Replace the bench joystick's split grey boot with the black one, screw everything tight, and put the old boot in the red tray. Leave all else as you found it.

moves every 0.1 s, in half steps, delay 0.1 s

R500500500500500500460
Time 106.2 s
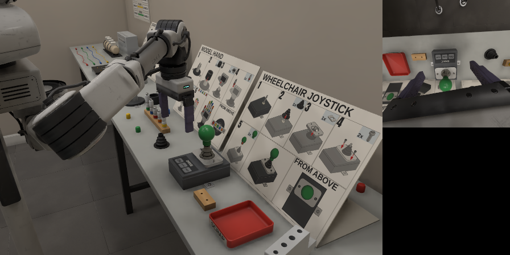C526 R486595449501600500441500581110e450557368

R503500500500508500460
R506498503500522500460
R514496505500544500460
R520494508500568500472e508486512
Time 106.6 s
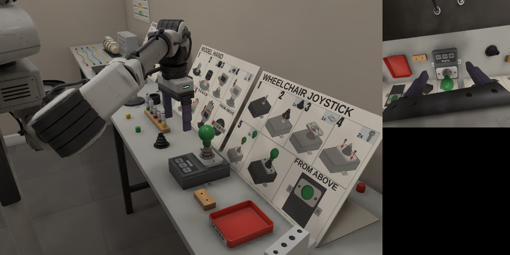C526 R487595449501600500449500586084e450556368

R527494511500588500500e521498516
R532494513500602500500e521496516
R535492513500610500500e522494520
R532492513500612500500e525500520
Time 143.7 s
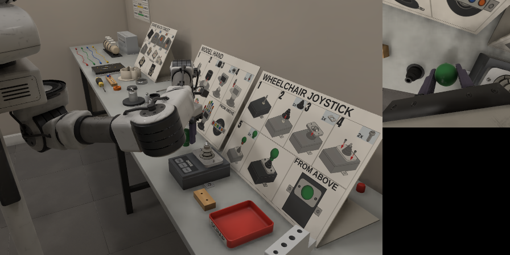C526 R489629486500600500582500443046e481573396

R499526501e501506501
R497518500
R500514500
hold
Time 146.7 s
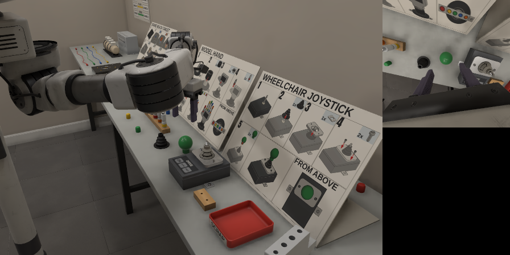C526 R489607486500600500582500443062e482549396

R500474500e501464501
hold
hold
hold
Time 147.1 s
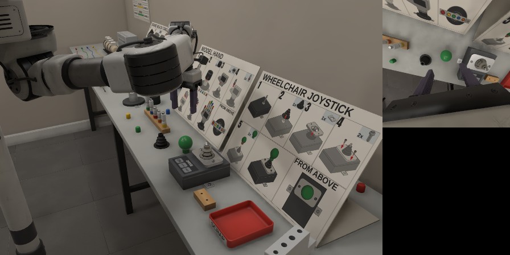C526 R489601486500600500582500443062e482542396

R500496500
hold
hold
B500501500
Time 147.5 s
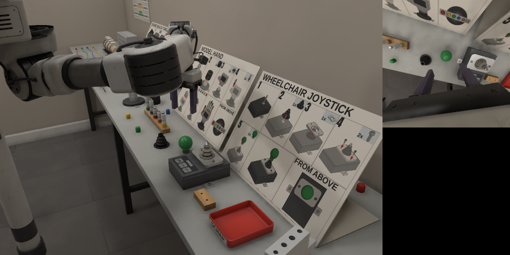C526 R489601486500600500582500443062e482542396

B501503500
B502507500
B503511500
B504515500
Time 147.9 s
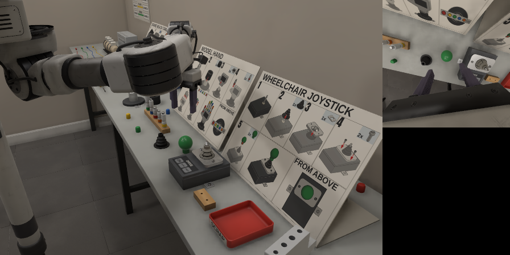C526 R488601487500600501582500443062e481542397

B505518500
B506522500
B507525500
B508528500
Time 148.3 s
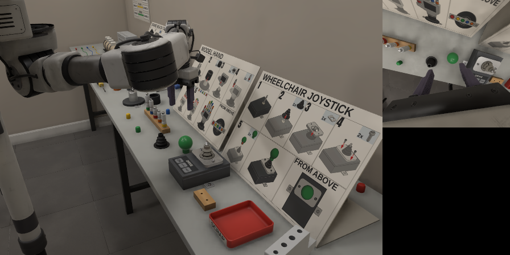C526 R486601494500600501582500443062e479542403

B508531500
B509535500
B510537499
B511539499
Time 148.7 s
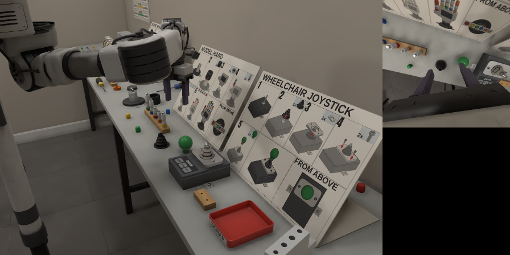C526 R481601506500600501582500443062e474542415

B511541500
B511544500
B512546500
B513547500
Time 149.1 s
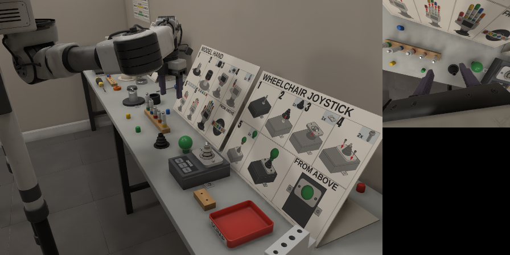C526 R475601522500600500582500442062e468542431

B513547500
B513548500
B513548500
B513549500
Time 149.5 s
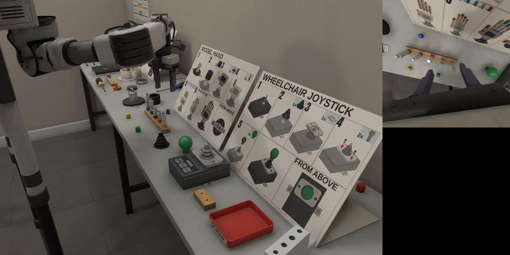C526 R468601540500600500582500442062e461542449

B513548499
B513548499
B513547500
B512546500
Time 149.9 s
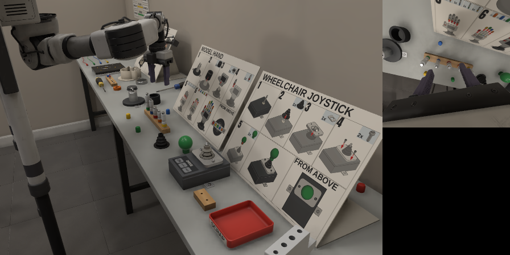C526 R461601559500600500582500442062e454542468

B512545500
B512543500
B511541500
B510539500
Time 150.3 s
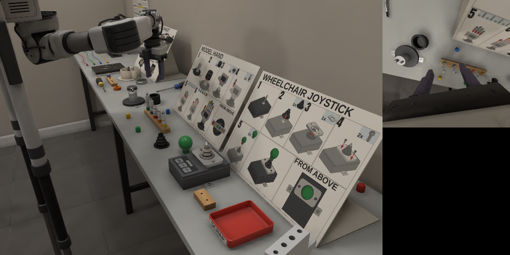C526 R454601576500600500582500442062e447542486

B510537500
B509534500
B508531499
B507527499
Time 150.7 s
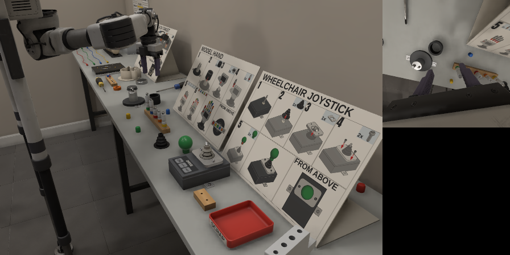C526 R449601591500600500582500442062e442542500

B507524500
B506521500
B505518500
B504514500
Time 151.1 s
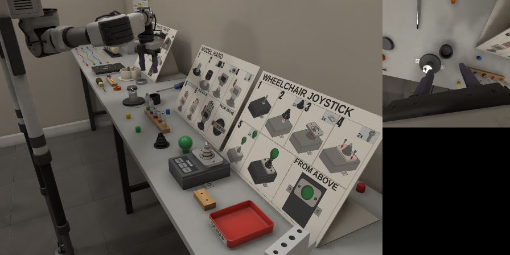C526 R445601601500600500582500442062e438542510

B503510500
B502506500
hold
hold
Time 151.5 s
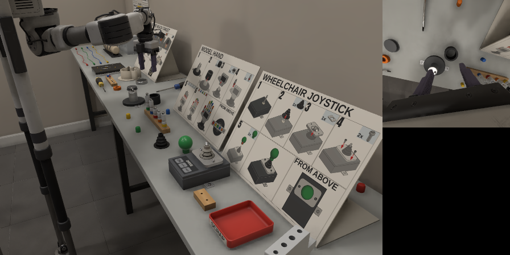C526 R444601605500600500582500442062e436542514

hold
hold
hold
R505500507500512500492
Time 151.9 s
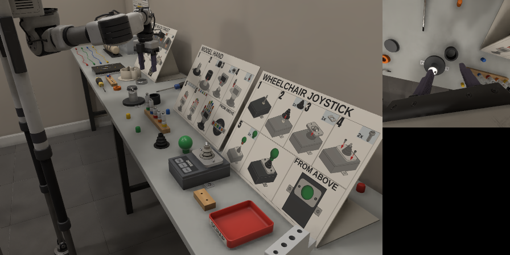C526 R444601605500600500582500442062e436542514

R512502514500528500500
R522504526501552499500
R530506535501570499500e514488532
R536506544500588497500e518482543
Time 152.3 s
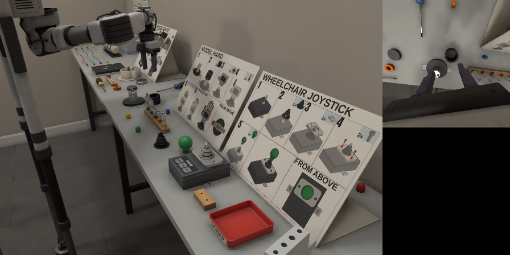C526 R446601607500600501570500428054e438542517

R542506549500600497500e519482553
R544506553501606496500e520488556
R545506552501608496500e518490557
R543506550498608496500e517488561
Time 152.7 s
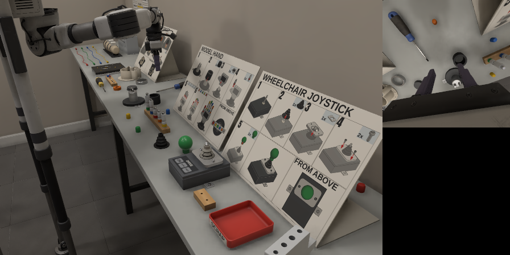C526 R454603617502600500511500401054e441539527

R543508550498608496500e517494567
R544506553498608496500e514494567
R545506552497608497500e512494570
R543506550497608497500e509496570
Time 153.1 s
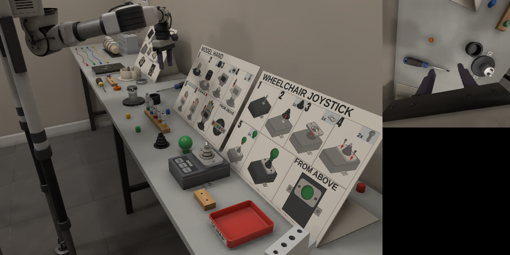C526 R462604627504600497440500420054e445537540

R542506552497606497500e508502572
R542506552497606497500e505504572
R542506552497608500500e503510573
R541508553497608500500e499510572
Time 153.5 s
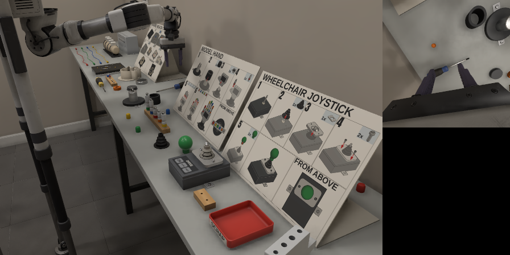C526 R471605638501600493402500482054e446537555

R541508553497608500500e496512572
R541506553497606500500e494512575
R538506551499604501500
R530510541499588501500
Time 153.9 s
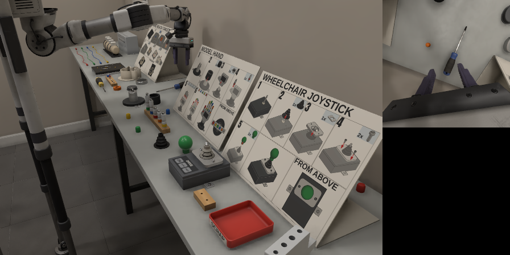C526 R479607648495600492416500554054e446540570

R524516530499568501500
R515522519499538499500
R509526511
R504518504
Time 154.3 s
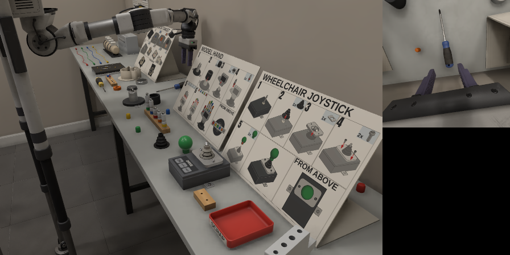C526 R484610655490599494451500587054e444544580

hold
hold
hold
hold
hold
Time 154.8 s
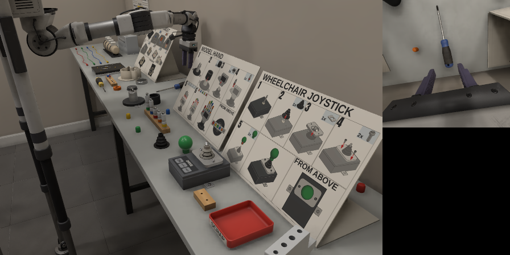C526 R484612655491599494451501587054e444546581

hold
R499516501501500501494
R500536503501502501500e500514503
R500560503e500524506
R500572506500502500500e499532513
R500572506
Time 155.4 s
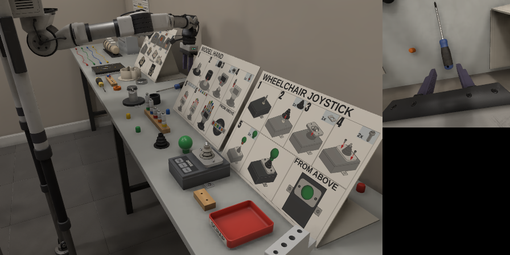C526 R484618656490599495452500588048e444548581

R500560503
R500548500
R500542500
R499538501
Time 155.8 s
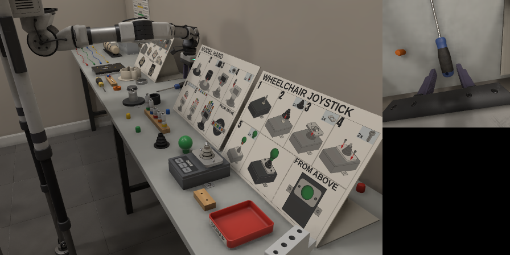C526 R484631656490599495452500588048e444555583

R500530500
R499518499
hold
hold
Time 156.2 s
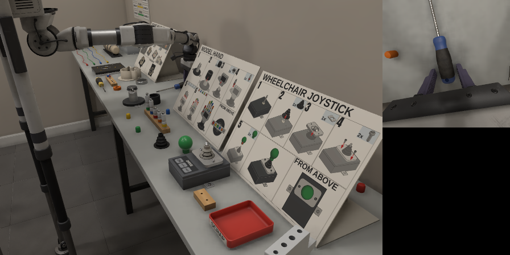C526 R484637656490599495453500588048e444559584

R500498500500502500460
R500500500500502500460
R500500500500500500460
R500500500500500500460
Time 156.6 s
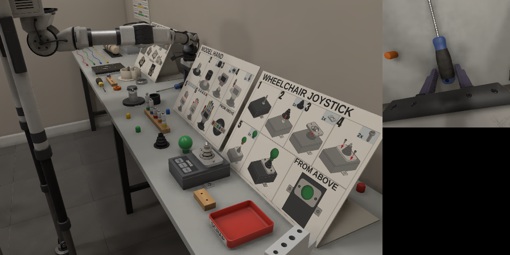C526 R484637656490599495453500588036e444559584

R500500500500500500490
R500500500500500500490
R500500500500500500490
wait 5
R501492501
R501482501501500499500
R503458503505500488500
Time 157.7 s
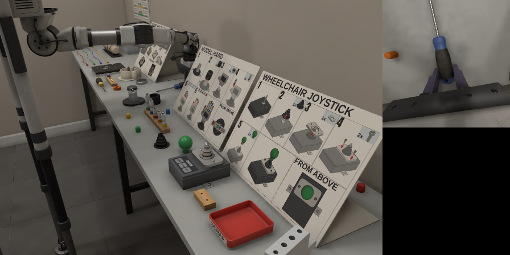C526 R484637656490599495453500588032e444559584

R509436502510500480500e512444454
R510416504515500468500e511420437
R510410504519500461500
R504406501523500454500
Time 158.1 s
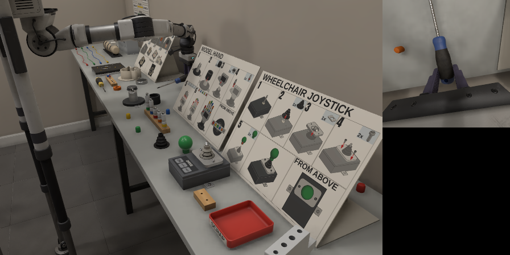C526 R486626657504600502453500588032e446549576

R498404496527500449500
R488406492529500445500
R478410488530500441500e485440419
R469422483531500439500e492482420
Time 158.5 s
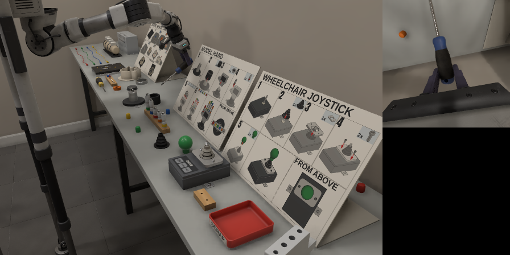C526 R486606657538590520453500588032e445532559

R462432479532500438500e498514425
R456446477532500438500
R452458475532500438500
R451476474530500441500
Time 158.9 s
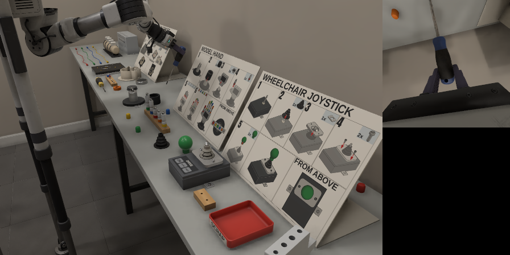C526 R478592653571560537453500588032e444531544

R451490474528500442500e511554499
R452504475526500448500e512558516
R455514478523500454500e512560525
R464522480519502461500e513560528
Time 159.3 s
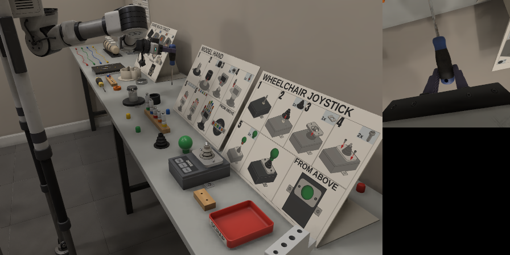C526 R468588648586520547452500588032e446540542

R474526484516502471500e508552529
R485526492511500483500
R494526497504500493500
R499522499
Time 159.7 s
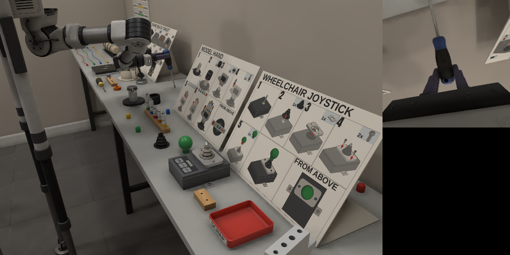C526 R462593645588496547453499588032e447550547

R500518500
R501516501
R504516501
hold
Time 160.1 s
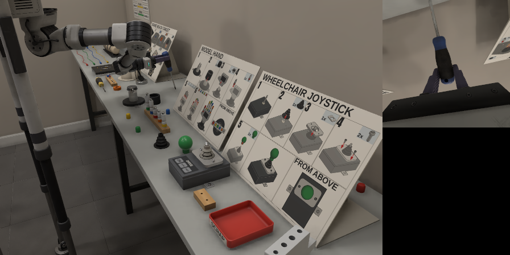C526 R461595644588493547453500588032e447553548

hold
R504516501489500517500
R503516500482500532500e496468478
R501518499478500542500e493460475
R500518497475500542500e492460476
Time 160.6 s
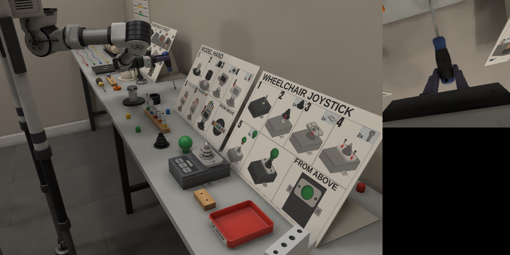C526 R461595645588503547453499588033e447551546

R500520497475500542500e492462476
R500520497474502541500e494462483
R500518497476502541500e492462488
R498518496476500541500e491464486
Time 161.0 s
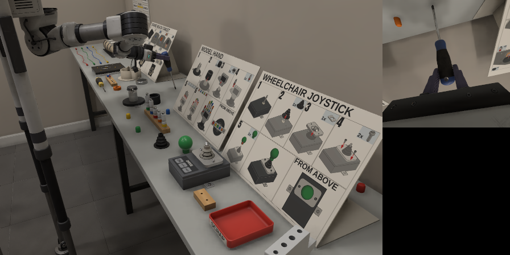C526 R461596645583532545453499588032e446543541

R500518494475500542500e491464486
R497518494475500542500e491466495
R497518497475500542500e493468502
R496518496477500544500e493472505
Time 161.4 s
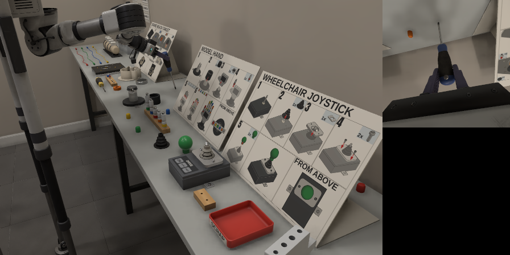C526 R461597644572557539453499588032e444536539

R497516497478500542500e496480507
R496516496478500542500e498484511
R494516497477500544500
R494516497477500544500
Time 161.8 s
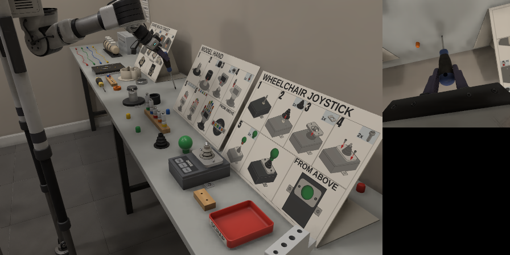C526 R461598644556578530453500588032e443531540

R494514497477500544500
R494514497478500542500
R494514497479500543500
R494514497479500541500e509516535
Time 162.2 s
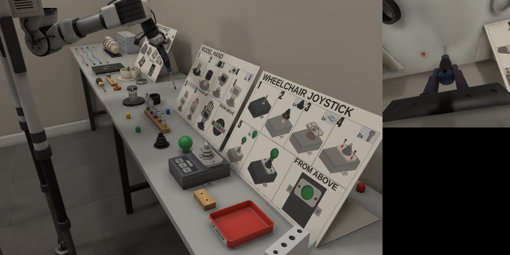C526 R460598644534592518453500588032e444532543

R494512500484500529500e505508527
hold
hold
R499512499
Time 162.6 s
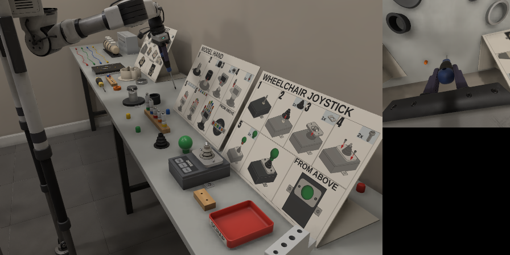C526 R459599643518598509453500588031e445533548

hold
R499504499
R499492499
R499476499
R499460501
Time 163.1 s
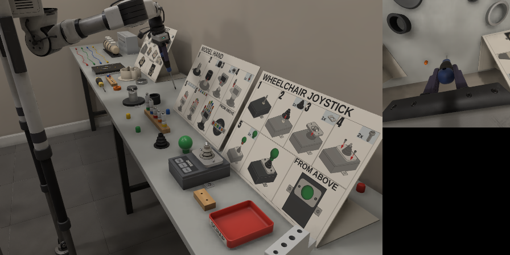C526 R459599643516598508453501588031e445533548

R499464501
R499480501
hold
hold
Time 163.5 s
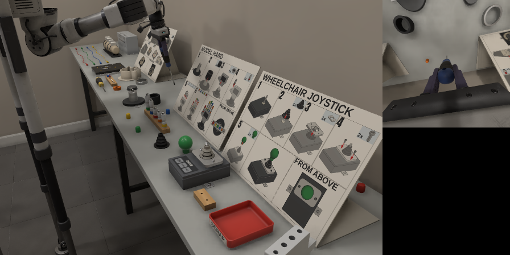C526 R459593643515599508453500588031e444531548

R500492500
R500488500
R500490500498500509500e499494507
R499500499491500519500
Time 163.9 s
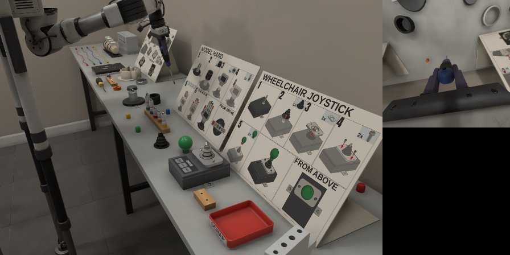C526 R459591643515598508453500588031e444530548

R497510497486500528500
R496518496483500533500
R496520496482500535500
R496518496482500535500
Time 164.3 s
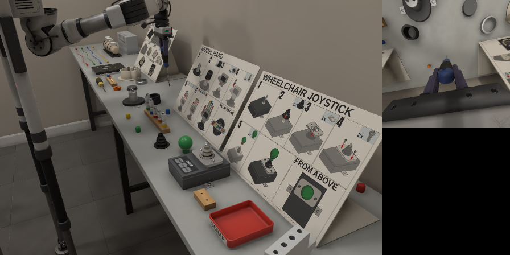C526 R459593643498600499453500588031e445533553

R496514496484500529500
R497510497488500525500e503518535
R499514499494500513500e501510520
R500520500
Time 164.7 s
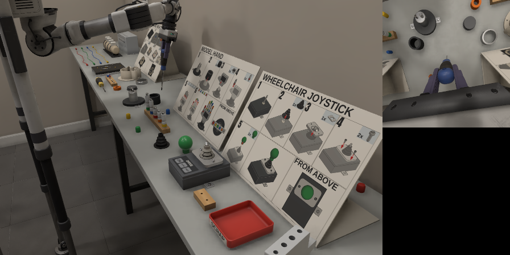C526 R458596642477597488453500588031e446539561

R500522500
R500518500
R500516500500500500500
hold
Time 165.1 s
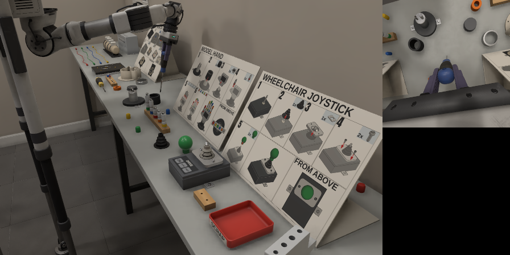C526 R458598642475596487453500588031e447540562

hold
hold
R499514499505500488500
R500512500509500481500
